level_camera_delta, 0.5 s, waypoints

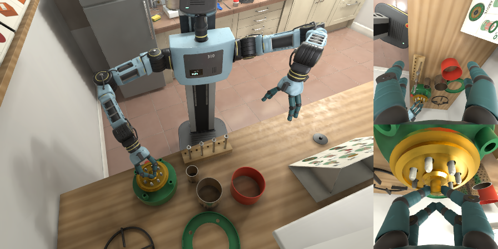R -224 786 362, 42 75 -50, 78 -2 63, 13, tips 19 -14 130, 19 15 131, -19 5 130, -19 -4 130. L 326 600 548, -17 98 -11, 53 0 -85, 112, tips 19 66 131, 19 -66 131, -19 -66 131, -19 66 131. Base. Camera 1650, -7 78 62, 100 9 0

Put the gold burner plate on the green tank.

R500502500500500500505t500496500i500503500m500504500r500497500 L500500500500500500500 B500500500
